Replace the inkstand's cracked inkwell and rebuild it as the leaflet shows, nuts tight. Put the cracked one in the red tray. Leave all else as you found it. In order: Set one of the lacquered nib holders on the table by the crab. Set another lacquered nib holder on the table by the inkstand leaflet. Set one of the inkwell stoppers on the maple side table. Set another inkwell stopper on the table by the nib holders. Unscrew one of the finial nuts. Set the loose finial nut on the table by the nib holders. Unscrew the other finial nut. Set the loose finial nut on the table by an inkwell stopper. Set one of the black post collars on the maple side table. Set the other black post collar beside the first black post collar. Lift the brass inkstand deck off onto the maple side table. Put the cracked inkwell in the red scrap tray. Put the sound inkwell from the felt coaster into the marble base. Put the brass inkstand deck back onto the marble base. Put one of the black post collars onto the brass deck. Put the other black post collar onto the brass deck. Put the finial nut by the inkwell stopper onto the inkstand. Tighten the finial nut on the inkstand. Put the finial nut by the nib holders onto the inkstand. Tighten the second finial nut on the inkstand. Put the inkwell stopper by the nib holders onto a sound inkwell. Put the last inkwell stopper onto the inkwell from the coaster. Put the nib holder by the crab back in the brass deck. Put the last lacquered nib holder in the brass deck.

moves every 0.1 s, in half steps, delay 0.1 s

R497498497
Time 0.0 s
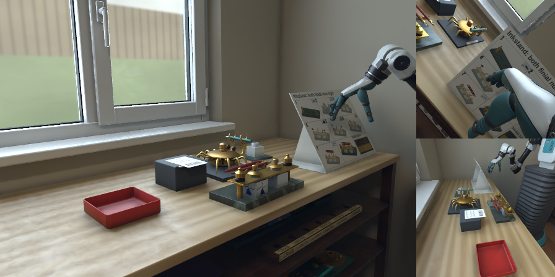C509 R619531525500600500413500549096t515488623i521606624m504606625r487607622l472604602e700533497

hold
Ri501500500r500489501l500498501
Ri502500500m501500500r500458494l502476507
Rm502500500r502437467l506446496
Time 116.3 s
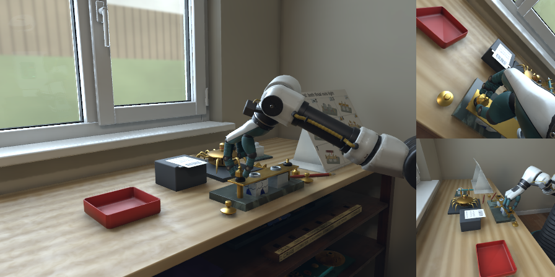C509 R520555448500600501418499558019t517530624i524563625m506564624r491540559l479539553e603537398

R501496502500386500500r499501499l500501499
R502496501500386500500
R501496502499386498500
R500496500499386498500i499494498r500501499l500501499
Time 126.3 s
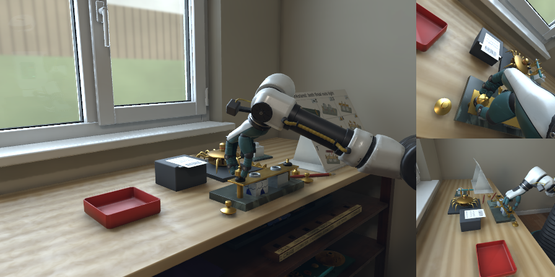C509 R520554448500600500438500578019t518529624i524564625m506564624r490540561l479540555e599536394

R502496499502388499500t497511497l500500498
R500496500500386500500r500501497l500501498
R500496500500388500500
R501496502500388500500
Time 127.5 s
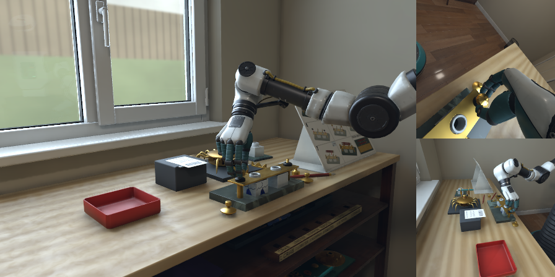C509 R519554449499600500455500410025t517527624i524567625m506567625r490541557l478541552e591515426

Rt499498500i500502500m500501500r500500503l501499502
R501496498500506500500r500499504l501498503
R499496498500540500500t498498500l501499505
R504496499500580500500r500500505
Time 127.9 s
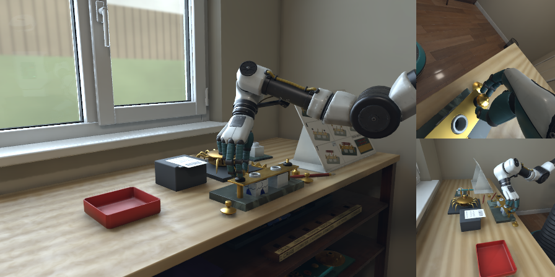C509 R520554449499600500453500412029t516525624i524569625m506569625r490540561l478539555e592516426

R505496497500604500500l500501503
R503496495500610500500m500501500r500501503l500500502
R501496496498610501500r500500502
R499498496501610502500
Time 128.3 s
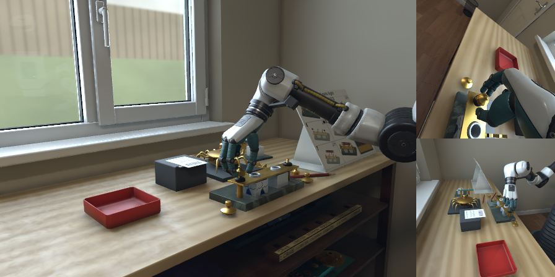C509 R520554449500600500407500463031t515524624i524569625m506570625r490540565l478539559e606528424

R499498496501610502500
R499498496500610500500
R501498498500612500500
R499496498502610499500
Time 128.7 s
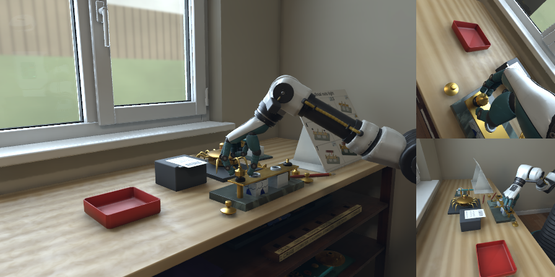C509 R520554449499600499407500537031t515524624i524569625m506570625r490540566l478539559e608537409

R499498496501610498500
R499496496501610498500t500504500i500496500m500496500
R501498496499612498500
R499496496499610498500i500496500
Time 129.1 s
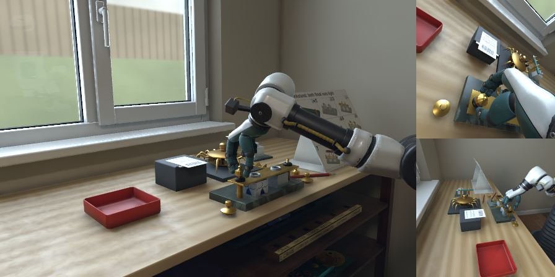C509 R520554449499600500458500591027t515526624i524567625m506568625r490540566l478539559e599536393

R499496496499610498500t500500501i500496500m500496500
R499496496501598498500i500501500m500501500
R501496498501526498500t501504499i500499500m500499500r500500499
R501496498501446498500t501510497i499497499m500498499r500500497l501501498
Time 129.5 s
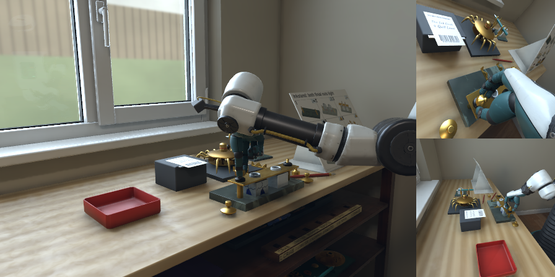C509 R520554448499600500524500597024t515526625i524565625m506565625r490540566l478539559e586527391

R505498497499396498500t501513496i499495498m500496498
R504496499501384498500t500511497r500500497l501500497
R502496499502384499500t500511497i500494498m500496499r500500497l500500498
R502494499502382499500t499510498r500500497l500500498
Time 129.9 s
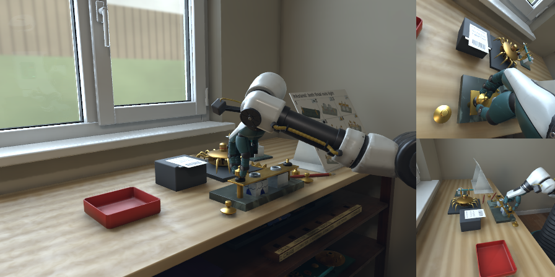C509 R520554448500600500460500592019t517530624i523564625m507563624r490540562l479540556e595534391

R502494499500382500500r500500497l500500498
R500494500500382500500r500500497l500501498
R501496498500382500500i498493499l500501498
R501494498501390502500
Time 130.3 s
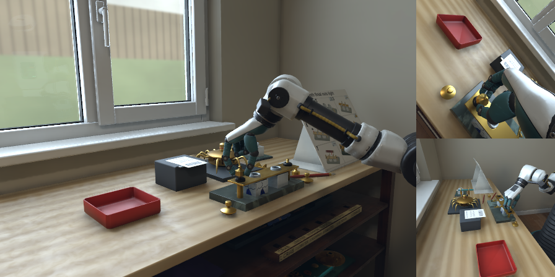C509 R520554448501600500406500535019t516530624i524564625m507563624r490540559l479540554e606537404

R501492498499428502500t500510497r500501498l500501498
R502492499498466501500
R501490498
R501488498i499492498m499495499r499501499
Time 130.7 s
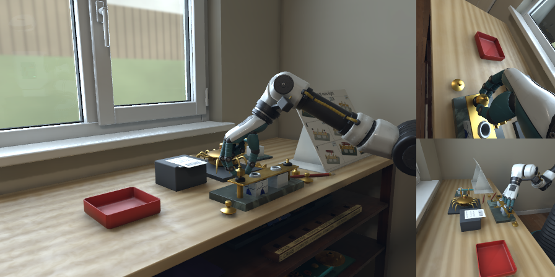C509 R520554448500600500400500494019t516530624i524564625m507564624r490541557l478542551e609534417

hold
hold
Rm500495498r500502499
hold
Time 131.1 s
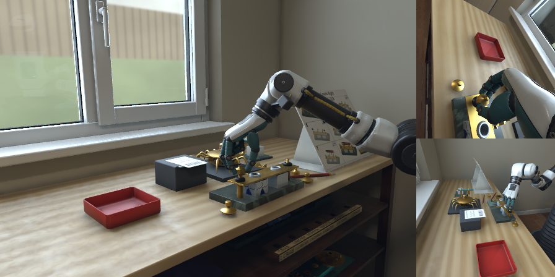C509 R520553448500600500400500494018t516530624i524564626m506564625r490542556l478542551e609533417

hold
R501478496
R496464491
R478474473
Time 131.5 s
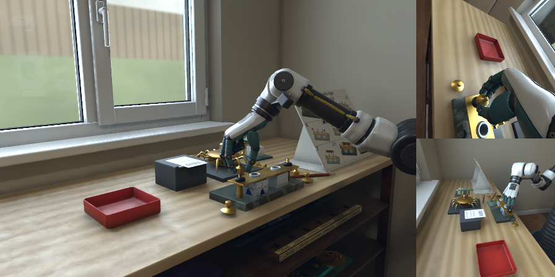C509 R520551448500600500400500494018t516530624i524563625m506563625r490543556l478542551e609533417

R460504449500496500500
R442530426500494500500
R435544418502492499500
R432554414500492500500
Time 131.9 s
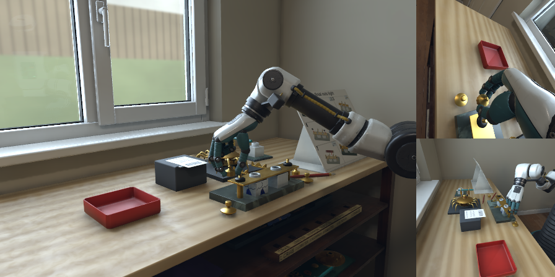C509 R511553438500600500400500491018t515530624i524563625m506563625r490543556l478542551e601533409

R436560420501494502500
R445564432501494502500
R456566441502494501500
R475556467
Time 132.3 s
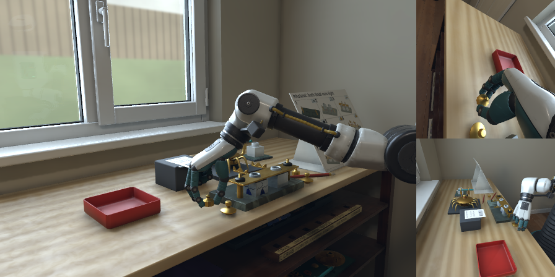C509 R499566423500600500401500486018t515530624i524563625m506563625r490543556l478542551e592532395

R490542484
R499518498
hold
hold
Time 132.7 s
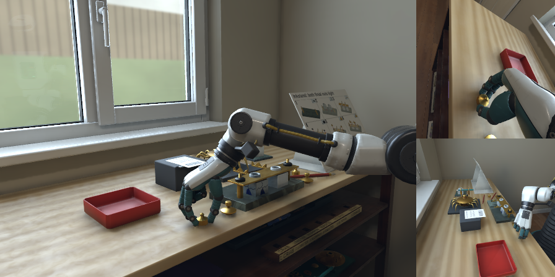C509 R496573420500600500401500485018t515530624i524563625m506563625r490543556l478542551e591531392

R501498498
hold
Rt501505499i499497499m500498499
Rt500501500i500501500m500501500
Rt500498500i500502500m500502500
Rt500496500i500504500m500504500
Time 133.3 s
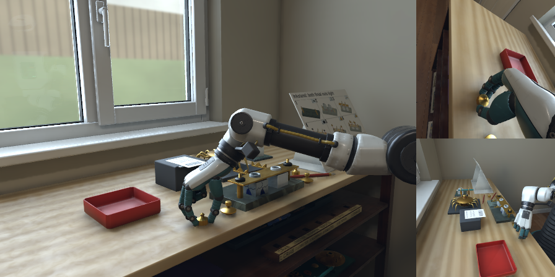C509 R496573420500600501401500485020t515529624i523564625m506564625r490543556l478542551e591531392

Rt500493500i500508500m500507500r500499502l500499501
Rt500492500i500509500r500496503l500500503
Rt500493500i500508500r500498506l501498505
Rt500495500i500505500r500499504l500499503
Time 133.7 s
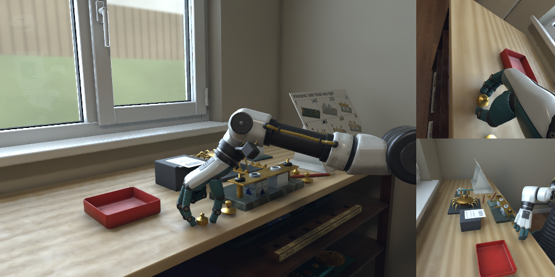C509 R496573420500600500401500485033t515523624i524571625m506570625r490541557l478541553e591531392

R502490499r500500503l501498503
R502476499t500500501i501500500r500500505l501499504
R501466498500500500500t500506500i500498500m500499500r500500504
R501466498t501511498i499495499m500496499r500501500l500501500
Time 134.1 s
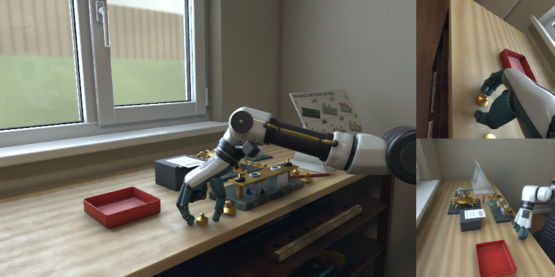C509 R497572421500600500401500485040t515518624i524575625m506571625r490540563l479539558e591531392

R501476498t500502500i500499500m500499500r500500501l500500501
R499486498i500499501m500502501l500500501
hold
Ri500499500
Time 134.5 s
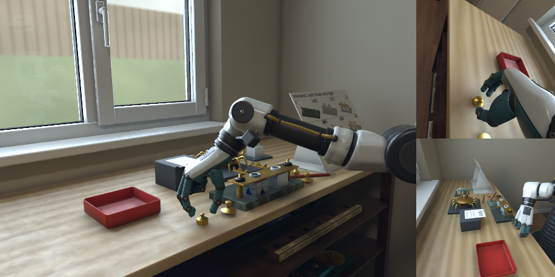C509 R497568420500600500401500485033t515524624i524573625m506570625r490540565l479539560e591531392

hold
Rt500499500
Rt500496501i500505501m500496498
Rt499486502i497515502m499483487
Rt500479501i495526500m499474469
Rt500472498i495527498m500478461
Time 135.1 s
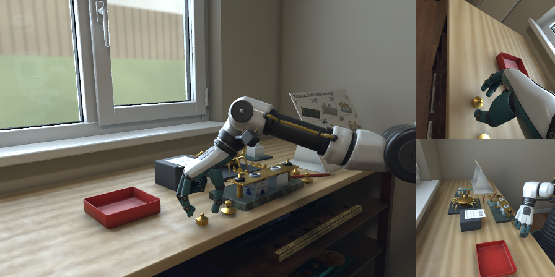C509 R496567420500600500401500485040t515517626i523578627m506564621r490540566l479539560e590530392

Ri495517497m501491470
Rt500488498i496508498m501498482
Rt500495499m501500491
hold
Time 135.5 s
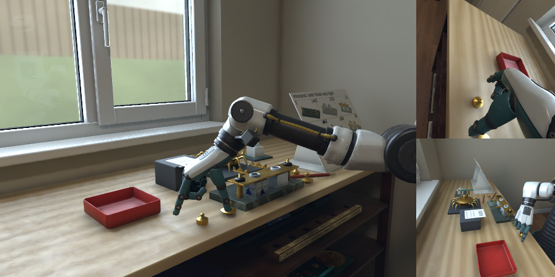C509 R496567420500600500401500485070t515490624i516605624m506543579r490540566l479539560e590531392

R504496501500502500500t500510501i499495501m500500498
R513490511500512500500t500513501i500488501
R523482525500526500500t500514501i500488501
R532476535500536500500i500491498
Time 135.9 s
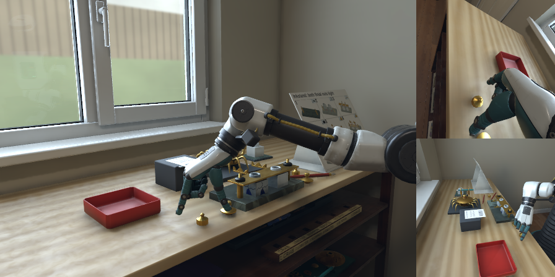C509 R497567421500600500401500488061t515495624i515598626m506543574r490540566l479539560e591531392

R537476540500540500500i500491489
R538474542500542500500t500501497i501488482
R538476542500542500500t500505493i501490485
R538474542500542500500t501511485i501491493
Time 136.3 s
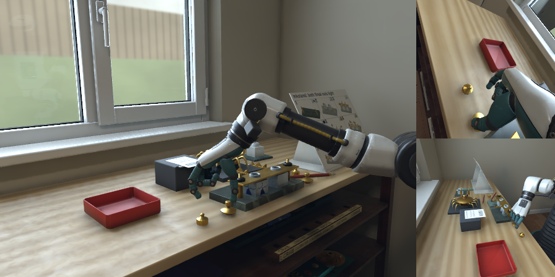C509 R504563429500600500401500514043t515504624i515581615m506543574r490540566l479539560e596534392

R540476541500542500500t501510484i501497498
R538474542502542499500t501510489i501497500
R538474542502542499500t499498502i500498500
R538472542502544499500t499501501i500495499m500500498r500501499l500500498
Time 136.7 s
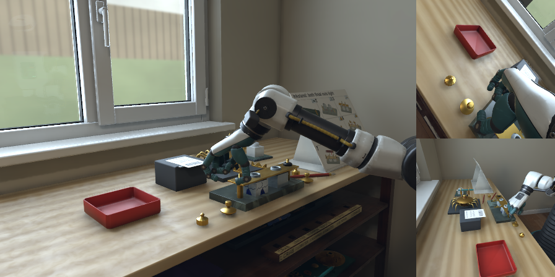C509 R511559438499600500409499542026t516517608i517574607m506543574r490540566l479539560e600537394

R537474540500542500500t500501498i500499500m500501500r500501500l500500499
R534476537499538498500t500506495i500498499m500500499r500500499
R529480532499532498500t501507497i501497499m500500497r500500497l500501498
R517486518500520500500t500500499i500501500m500500501r500500501l500500501
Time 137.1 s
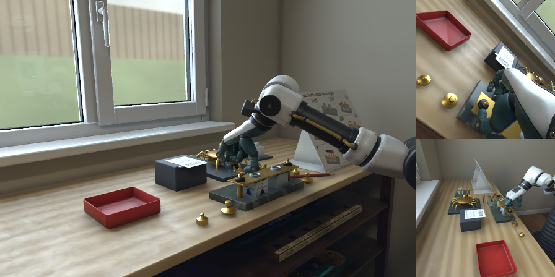C509 R519554446499600500425500566023t516519607i517570607m506544574r490541565l478539559e602537396

R508492506t501500500r500500502
Ri499503501
hold
hold
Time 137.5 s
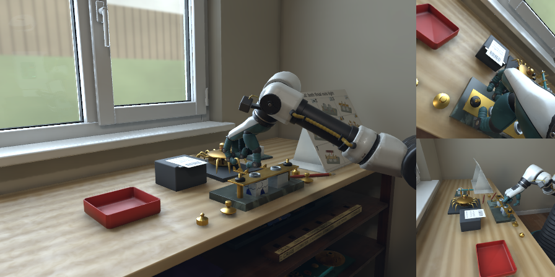C509 R521553449499600500431500573021t517522606i517572607m506544574r490540566l478539560e602537397

R499518498
R498540499
R499550498
R501538498
R501522498
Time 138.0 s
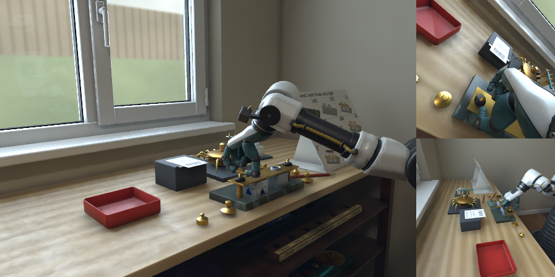C509 R520559449500600500431500572021t517522606i517572607m506544574r490540566l478539560e604538397

hold
hold
Rt500505501i500496501
hold
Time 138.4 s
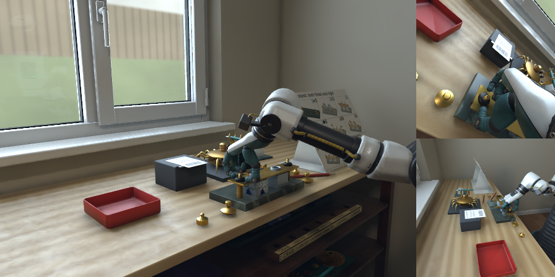C509 R520562449499600500431499572021t517522606i517571607m506544574r490540566l478539560e605539396

Rt500504500i500496500
Ri501495500
Rt501502500
Rt501502500i501496500
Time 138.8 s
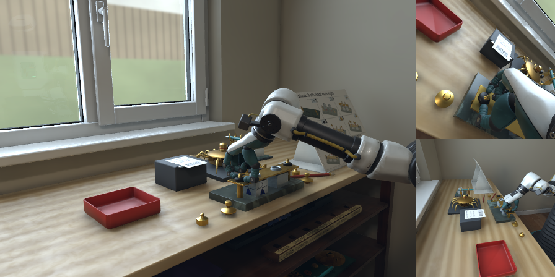C509 R520562449499600500431499572013t517526606i518565607m506544574r490540566l478539560e605539396

Ri500500501
Ri500499500m500500499r500500499l501500499
Rt500503499i500496499m500500497r500500497l501500497
hold
R501498498t500504498i501495498m500500497r500500497l501500497
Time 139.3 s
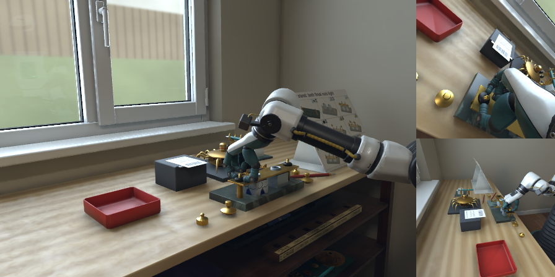C509 R520562449499600500431499572011t517528606i518564607m506544573r490540565l479539558e605539396

R501484498m500500497r500500497
R501470498m500500497r500500497l500500498
R501458498t500503499m500500497r500500497l500500498
R499458496t500501499i500497499m500500497l500501498
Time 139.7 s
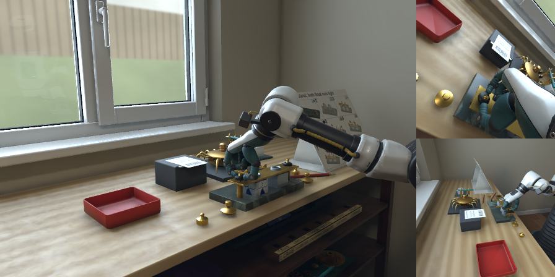C509 R520560449500600500431500572010t518529606i518564607m506544569r490540561l479539555e604538397

R491460490502496499500r499501499
R480470480502490499500l500501500
R460492459500480500500m500500501
R439516441500472500500
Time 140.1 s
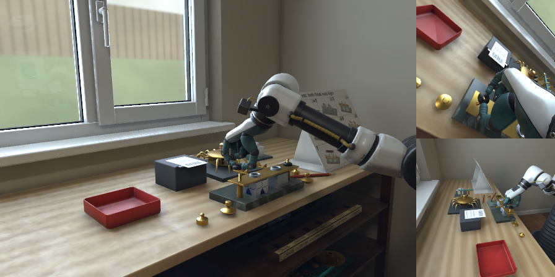C509 R518553448500600501429499570010t518529606i518564608m506544566r490541559l479540553e601537396

R425532427500466500500
R421536426500466500500
R423538425500466500500
R423540427500466500500i501496499
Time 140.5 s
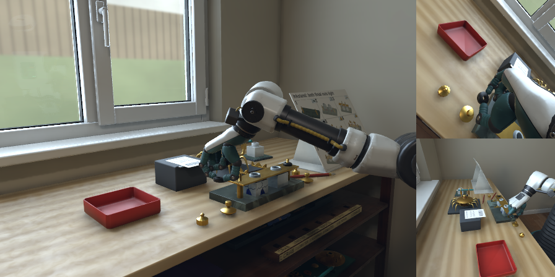C509 R505559435500600500416500554010t518529606i518564608m506544567r490541559l478541554e594533389

R423542427501464502500t499502499m500500499r500501499
R424544429501466502500t499503499i501495498m500500498l500500499
R434546437501468502500m500500497r500501498l500501498
R450548449501474502500t500503498r500501498
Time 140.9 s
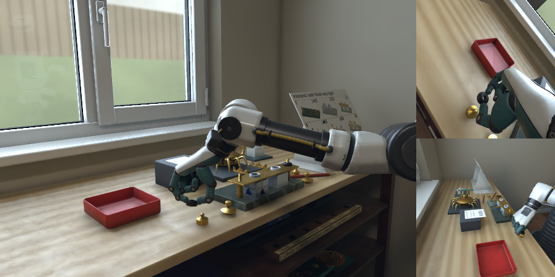C509 R489567421501600500405500533010t517529607i518564608m506544566r490542559l478541554e585527384

R471542468501482502500m500501498r500501498
R489534488l500500499
R499518498
Rt500502498i501496498
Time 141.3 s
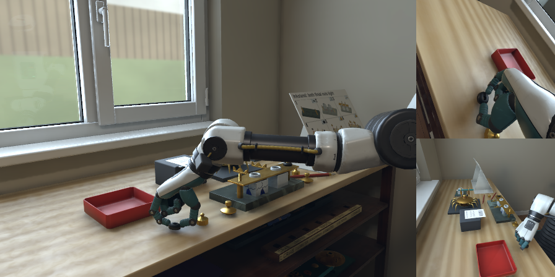C509 R482576414500600501402500520010t517529607i518564608m506545564r490543557l478542552e581523384

Rt499501499m500499501r500500501l501500501
Rt499500500i500496499m500499503r500499502l501499502
Rr500499503l501499503
R502498499m500500503
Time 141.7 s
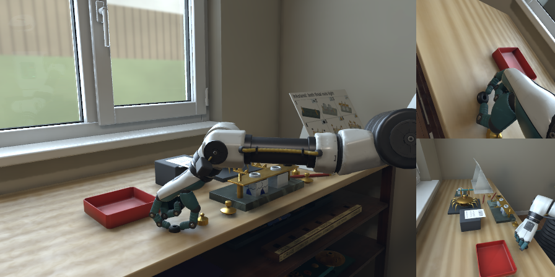C509 R482577414500600501402500520010t517529606i518564608m506544565r490542558l478541552e581523384

Ri501498499m500500501l500500501
Ri500499500m500500499r500500499l500500499
Rt500499500i500501500
Rt500496501i500503500
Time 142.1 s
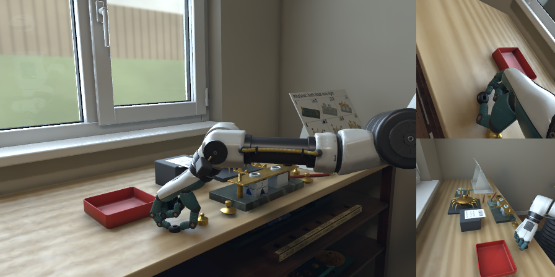C509 R482577414500600501402500520010t517529606i518564608m506544567r490542559l478540554e581523384

Rt499494501i499506500
Rt500494500i499508500m500500504r500500502l500500502
Rt500497499i499505499m500500506r500499505
Rm500500506
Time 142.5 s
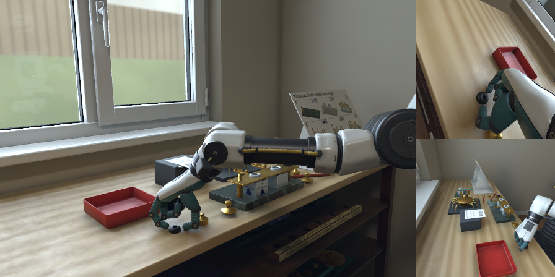C509 R482578414500600501402500520019t516523607i517570608m506544567r490542559l478540554e581523384

R501492498m500500504r500499504l500500502
R502470499r500500502
R507448504500502500500r500500502l500500502
R529434523500508500500m500500501
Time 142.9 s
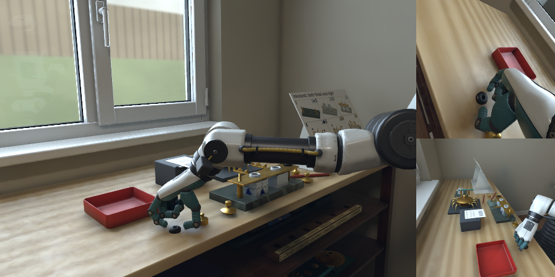C509 R482576415500600501402500520021t517522606i517572607m506544573r490540565l478540556e581523384

R556438547500514500500l500500502
R578448569500520500500
R586458575500520500500l501499502
R589468580499520498500
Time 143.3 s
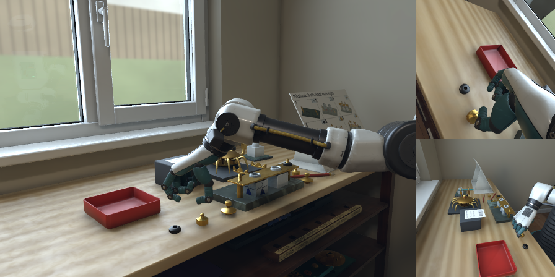C509 R491564423499600501404499528021t517522606i517572607m506544574r490540566l478540558e587528385

R590472582499520498500
R590474582499520498500
R592476582500520500500
R591476580500520500500
